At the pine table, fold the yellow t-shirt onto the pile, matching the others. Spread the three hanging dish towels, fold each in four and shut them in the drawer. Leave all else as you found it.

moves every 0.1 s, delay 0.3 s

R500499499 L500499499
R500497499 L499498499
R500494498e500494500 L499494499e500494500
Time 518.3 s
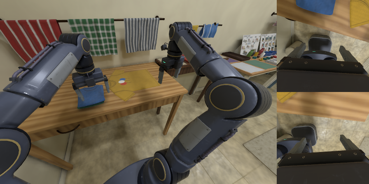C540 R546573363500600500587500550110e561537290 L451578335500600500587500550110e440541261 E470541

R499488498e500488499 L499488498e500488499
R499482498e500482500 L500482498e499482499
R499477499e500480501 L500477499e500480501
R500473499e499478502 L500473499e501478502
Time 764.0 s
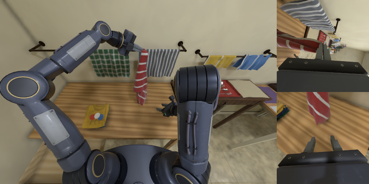C548 R544651347454566559578499563051e542541295 L508561387575550543548414517002e422550299 E500549

R501491519505490508500
R500490520505489509500
R500490520504489509500
R500490521504489509500
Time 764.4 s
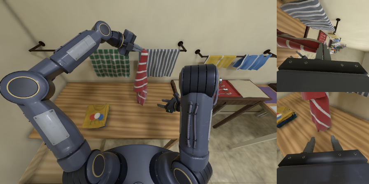C548 R545647354438555557568501573051e549546303 L508561387575550543548414517002e422550299 E500549

R500490521505490508500e510519519
R500491521505490509500
R500491521505490509500
R500491521505490509500
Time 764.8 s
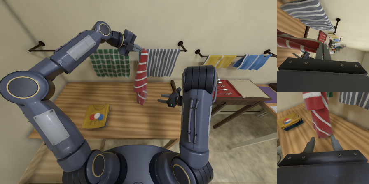C548 R545643363424543549555504583051e555552311 L508561387575550543548414517002e422550299 E500549

R500491520505489508500
R500492519504489508500
R500493519505489509500
R500495518505490509500
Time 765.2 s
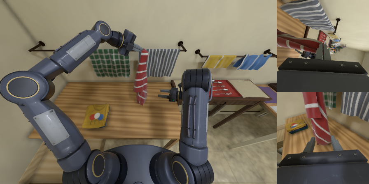C548 R545640373413530539542504591051e560560318 L508560387575550543548414517002e422550298 E500549

R500496516504490509500e522527512
R497497514504490508500e524525509
R494498513503490508500e522527509
R486499510502490507500e514526509
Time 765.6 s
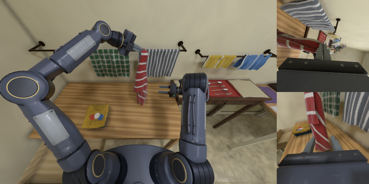C548 R545637381405517526526502596051e565571325 L508560387575550543548414517002e422550298 E500549

R481499508501491506500e509522507
R481498505501493505500
R487499503501496503500
R492499501501498502500
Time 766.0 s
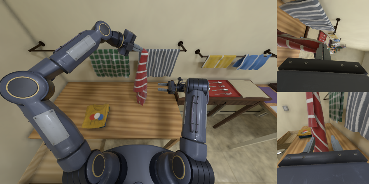C548 R544637386401506513513501599051e574581328 L508561387575550543548414517002e421550298 E500549

hold
R499499499500500500500
hold
hold
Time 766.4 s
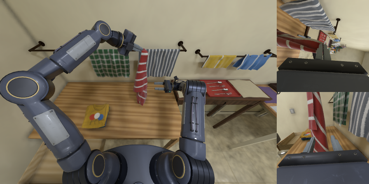C548 R537637388400500504504500600051e574586330 L508560387575550543548414517002e422550298 E500549

R500498497 L499499498500501499500
R500497495500500500497 L499498496500503499500
R499495493 L499496495500505500500
R499494491500501500496e504490495 L498495494500507500500
R498493490e505488494 L499495493500507500500
R498492489 L498495492500508500500
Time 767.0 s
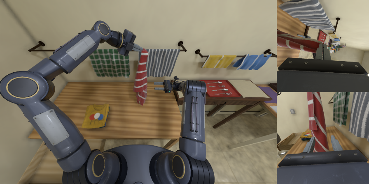C548 R537636388400500504504500600051e574585330 L508560387576550542548414517002e421551299 E500549

R498492489 L499495492500508500500
R499492489500501500496 L498496492500508499500
R499493488 L499495492500508499500
R498492488 L499495492500508500500
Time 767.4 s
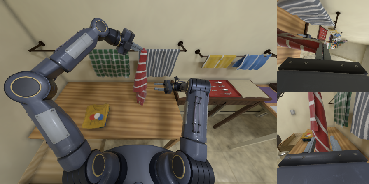C548 R536634384400500505505500600047e575580327 L507559384580550534549414512002e421553301 E500549

R498492489500500500500 L499495492500509500500
R498492489500501500497 L499495492500508500500
R499493489 L499495492500508500500
R499492489 L499495492500508500500
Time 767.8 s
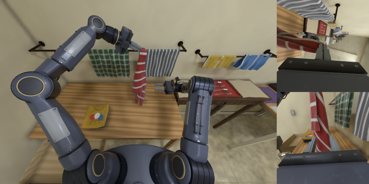C548 R536631380400500506506500600043e575575325 L507557382583550525550414506002e421555304 E500549

R498492489500501500500 L499495493500508500500
R498492489500501500496 L499495493500508500500
R498493489 L499495492501508500500
R499493488 L498495492501509500500
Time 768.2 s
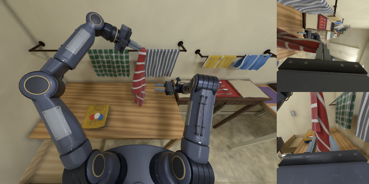C548 R535628376400500507507500600040e575570322 L507555379585550515551414500002e422557307 E500549

R498492488501501500500 L499495492500509500500
R499492489501501500497 L499495492500508500500
R499492489500501500500 L499495492500508500500
R498492489 L499495492500508500500
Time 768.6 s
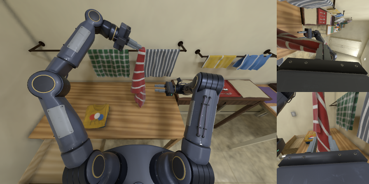C548 R534625371400500508508500600036e574566319 L506554377586550505550414494002e425559310 E500549

R498493490 L499496493500507500500
R499494491 L499497493500507500500
R499496493500501500500 L499497494500505500500
R499496495500501500497 L500497495500504500500
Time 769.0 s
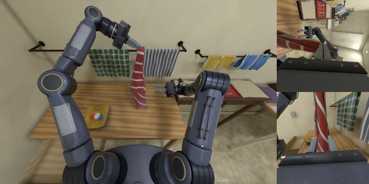C548 R534622367401500510510500599033e575561316 L506552374586550495549414488002e429560313 E500549

hold
R500499498
hold
hold
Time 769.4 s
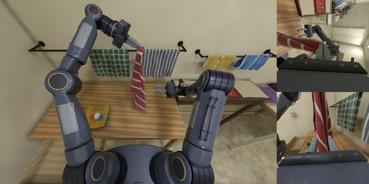C548 R533621365401499511511500599033e575559314 L505551372586550488548414484002e433561315 E500549

hold
hold
hold
hold
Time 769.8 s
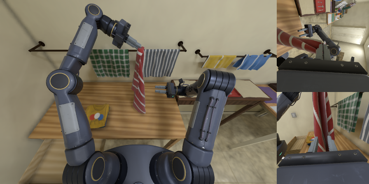C548 R533621365401500511511500599030e575559313 L505551372586550488548414484002e433561315 E500549

R498499498 L498499498
hold
hold
hold
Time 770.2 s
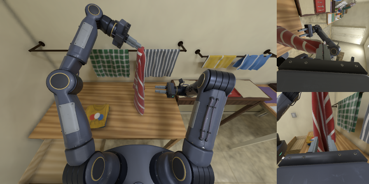C548 R533621365401500511511500599030e575559313 L505551372586550488548414484002e433561315 E500549

R500499499
hold
hold
hold
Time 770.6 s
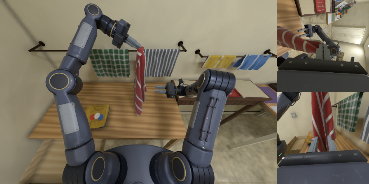C548 R533620364401500511511500599030e575558313 L505551372586550488548414484002e433561315 E500549

hold
hold
hold
hold
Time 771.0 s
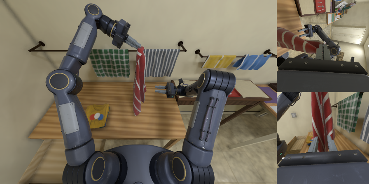C548 R533620364401500511511500599030e575558313 L505551372586550488548414484002e433561315 E500549

hold
hold
hold
hold
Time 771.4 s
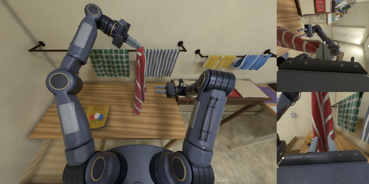C548 R533620364401500511511500599030e575558313 L505551372586550488548414484002e433561315 E500549

hold
hold
hold
hold
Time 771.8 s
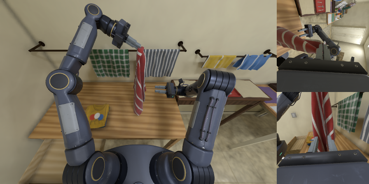C548 R533620364401500511511500599030e575558313 L505551372586550488548414484002e433561315 E500549

hold
hold
hold
hold
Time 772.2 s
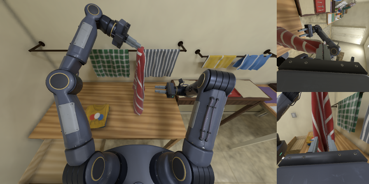C548 R533620364401500511511500599030e575558313 L505551372586550488548414484002e433561315 E500549

hold
hold
hold
R499500498 L499499499500499500500
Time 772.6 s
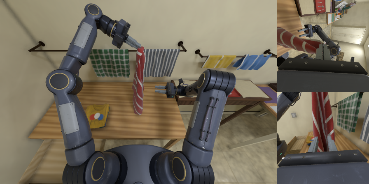C548 R533620364401500511511500599030e575558313 L505551372586550488548414484002e433561315 E500549

R498501497500502500500 L499499500500497500500
R496501496500503499500 L498498501500495500500
R495501495500504499503 L498498502500494499500
R494502495501504500500 L498497503501493499500
R495503495501504500500 L498497503501493500500
R494503495500505500500 L497497503500492500500
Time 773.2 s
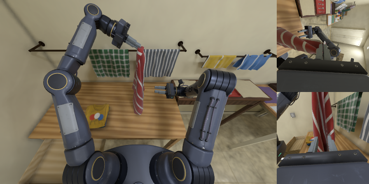C548 R532621364401500513513500599030e574558313 L505550373586550491549414486002e431560314 E500549

R495503494500505500500 L497497503500493500500e493499496
R494502494500505500500 L497498503500493500500
R494502495500504500500 L498498504500493500500
R494502495500504500500 L498497504500492500500
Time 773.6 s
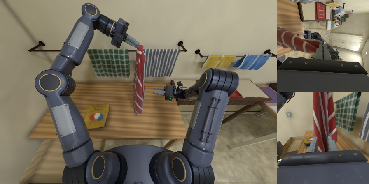C548 R530622362402500519519500598033e574556311 L504550375587550500550414491002e428558311 E500549

R494503494500505500503 L498497503500492500500
R494503494500505500500 L498498503500492500500
R495503494500504500500 L498497503500493500500
R495503495500504500500 L497497504500493500500
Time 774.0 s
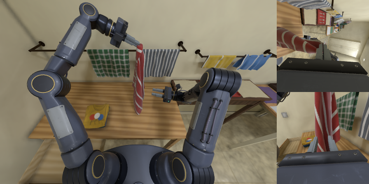C548 R528624360403500526526500597033e574555310 L503549377586550509550414496002e425557309 E500549

R495503495500505500500 L498497504500492500500
R494503495500505500500 L498497503500492500500
R494502494500505500500 L498497503500492500500
R494502494500505500503 L497497503501492500500
